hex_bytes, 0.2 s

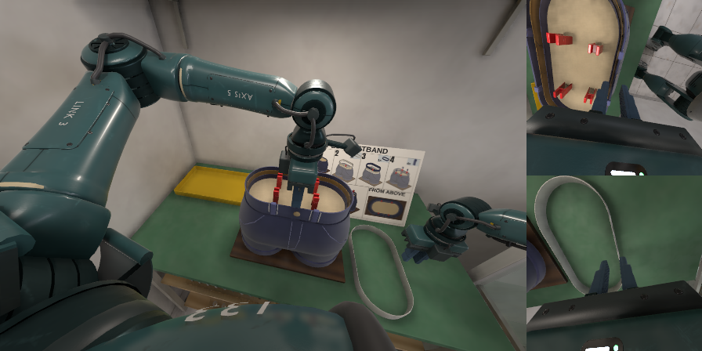R 434 513 238, 0 100 0, 97 0 -22, 20. L 77 299 276, 0 100 0, -22 0 -98, 20. Base. Head 25 40. Camera 611, 0 64 77, 100 0 0

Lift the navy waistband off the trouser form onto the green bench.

800800800800800800D197F0804863800800800D09800800800800800
